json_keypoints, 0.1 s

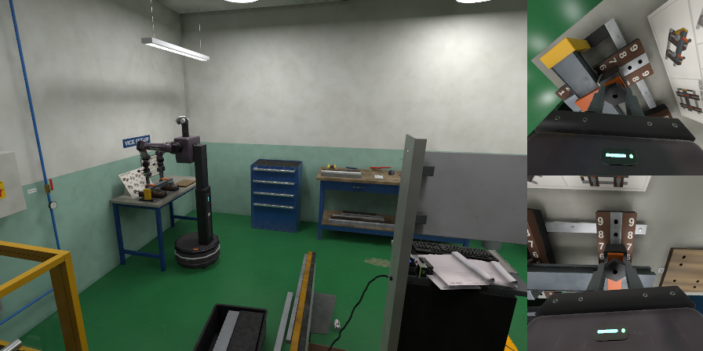R 464 -106 179, 0 0 -100, 11 -99 0, 34. L 467 154 179, 0 0 -100, 80 -59 0, 34. Base. Camera -1499 2828 1052, 23 -94 -25, -97 -24 0
{"right": {"points": [463.9, -106.3, 298.8, 461.4, -79.1, 178.9, 467.0, -132.6, 178.7]}, "left": {"points": [466.9, 154.6, 299.0, 488.1, 138.3, 179.0, 444.9, 170.3, 179.1]}, "base": [0.0, 0.0, 0.000]}

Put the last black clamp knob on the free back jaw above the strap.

{"right": {"points": [463.1, -106.4, 299.1, 466.9, -96.5, 179.1, 460.0, -115.5, 179.1]}, "left": {"points": [466.5, 154.5, 299.3, 471.2, 145.5, 179.4, 461.9, 163.2, 179.3]}, "base": [0.0, -0.2, 0.000]}
